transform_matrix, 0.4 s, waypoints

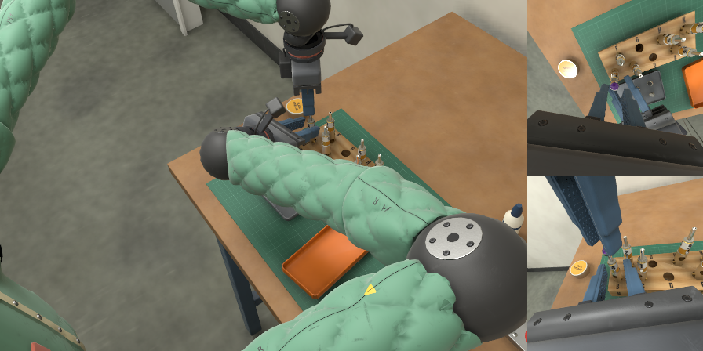R 698 231 87, 86 27 -43, 30 -96 -1, 27. L 710 238 139, 0 1 -100, -46 -89 -1, 23. Camera 365 -437 869, 21 60 -77, 89 -45 -11
right matrix: 0.414 0.296 0.861 0.698 0.121 -0.955 0.270 0.231 0.902 -0.007 -0.431 0.087; gripper: 0.027
left matrix: 0.887 -0.463 -0.002 0.710 -0.463 -0.886 0.008 0.238 -0.005 -0.007 -1.000 0.139; gripper: 0.023

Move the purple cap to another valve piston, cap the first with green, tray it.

right matrix: 0.647 0.227 0.728 0.701 0.087 -0.971 0.225 0.163 0.758 -0.082 -0.647 0.105; gripper: 0.036
left matrix: 0.995 0.101 -0.009 0.690 0.102 -0.991 0.088 0.230 0.000 -0.088 -0.996 0.192
